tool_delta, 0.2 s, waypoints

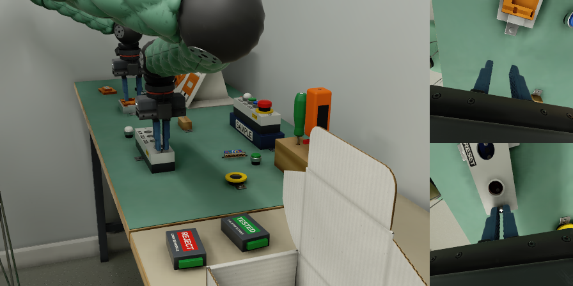R -127 428 1177, 0 100 0, 95 0 32, 8. L -261 421 1607, 1 100 0, 95 -1 32, 30. Base. Camera 498, 0 34 94, 100 0 0

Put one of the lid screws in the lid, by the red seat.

R500499507500500500492 L500500500 B500500500
